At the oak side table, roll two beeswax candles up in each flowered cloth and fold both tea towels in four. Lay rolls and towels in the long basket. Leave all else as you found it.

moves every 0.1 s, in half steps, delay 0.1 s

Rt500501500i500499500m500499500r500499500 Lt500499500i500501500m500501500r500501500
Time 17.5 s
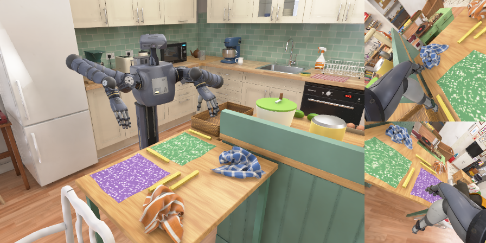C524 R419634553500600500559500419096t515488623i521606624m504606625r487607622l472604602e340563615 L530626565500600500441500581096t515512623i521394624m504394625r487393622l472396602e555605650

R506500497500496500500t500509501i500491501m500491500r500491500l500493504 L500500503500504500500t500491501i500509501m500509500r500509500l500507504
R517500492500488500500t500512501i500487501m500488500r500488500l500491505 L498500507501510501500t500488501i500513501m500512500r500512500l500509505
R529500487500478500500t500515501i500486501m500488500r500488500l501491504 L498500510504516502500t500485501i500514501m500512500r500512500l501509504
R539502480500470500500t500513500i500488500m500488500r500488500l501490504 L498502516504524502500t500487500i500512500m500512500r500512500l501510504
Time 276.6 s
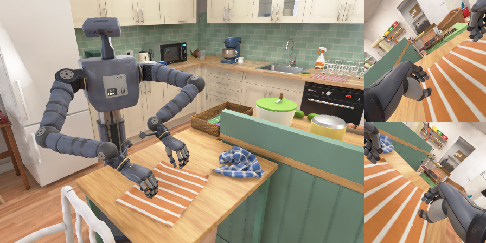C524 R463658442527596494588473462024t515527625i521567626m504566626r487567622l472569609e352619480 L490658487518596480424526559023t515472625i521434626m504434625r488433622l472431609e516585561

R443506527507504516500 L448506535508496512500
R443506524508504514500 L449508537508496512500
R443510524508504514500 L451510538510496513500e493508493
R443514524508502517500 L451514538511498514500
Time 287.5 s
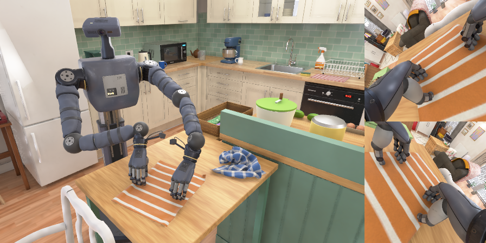C524 R455670477506600498492499400044t515517624i521576626m504576625r487577622l473579609e374636498 L494670454495600501551501586044t515483624i521423626m504425625r487423622l473421609e497600546

Lt501499500
L500508500
Rt501501501 Lm500497501
Rt501502501i500496500m500498501r500497500l500497500 Lt501498501i500503500m500501501r500503500l500502500
Rt500505501i500494500m500496501r500494500l500495500 Lt500495501i500506500m500504501r500505500l500505500
Ri500493500m500495500l500495500 Lr500505500
Rt500506500i500493500m500494500r500494500l500495500 Lt500494500i500506500m500505500r500505500l500505500
R500506500t500506500i500493500m500494500r500494500l500495500 Lt500494500i500506500m500506500r500505500l500505500
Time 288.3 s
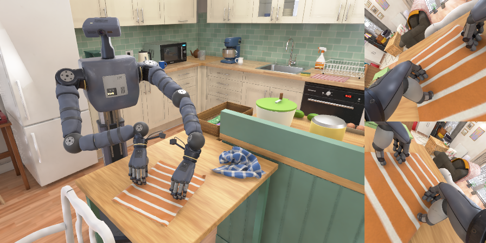C524 R455670477506600498493499400037t514519625i521570626m504573625r487571622l473574609e375636498 L494670454495600501551501586037t515480625i521429626m504427626r487428622l473426609e497600546

Rt501507500i500493500m500495500r500494500l500495500 Lt500494500i500506500r500505500l500505500
R500508497t500507500i500493500m500495500r500494500l500495500 Lt500494500i500506500m500505500r500505500l500505500
Rt500507500i500493500m500494500r500494500l500495500 Lt500493500i500506500m500505500r500505500l500505500
Rt500508499i500493499r500494500l500495500 Lt500492499i500506500m500506500r500505500l500505500
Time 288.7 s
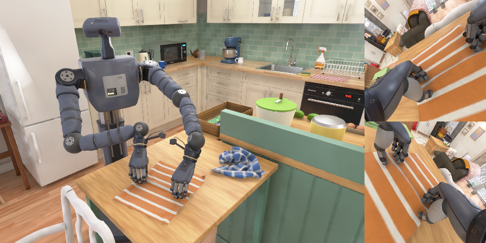C524 R455670477506600498493499400025t515524625i521561626m504567626r487564622l472567609e375636498 L494670454495600502551501586027t515476625i521436626m504432626r487435622l472432609e497600546

Rt500508499i500492499m500494500r500494500l500495500 Lt500492499i500506500m500506500r500505500l500505500
Rt500508499i500493499m500494499r500494500l500495500 Lt500497499i500506499m500506499r500505500l500505500
Ri500494500m500494500r500494500l500495500 L501508501i500506499m500501499r500505500l500505500
Rt500506500i500494499m500495500r500494499l500495500 L501508501i500506500r500505500l500505500
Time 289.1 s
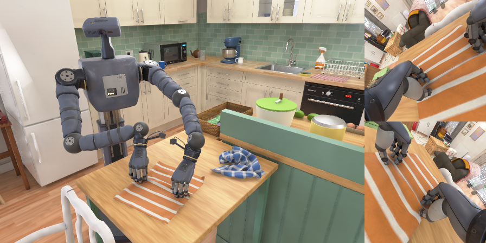C524 R455670476506600498492499400013t515530625i521554626m504561625r487557622l472562609e375636498 L494670454495600502551501586017t515472625i521443626m504436626r487440622l472437609e497600546

Rt500507499i500493498m500495500r500493499l500495500 Lr500505500l500505500
Rt500507499m500494499r500494500l500495500 Li500506499r500505500l500505500
R499506501t500503499i499498499r501495500l500495500 Lt500497500r500503500
Rm500495500l501495500 L503510500t501486497i500508497m500503499
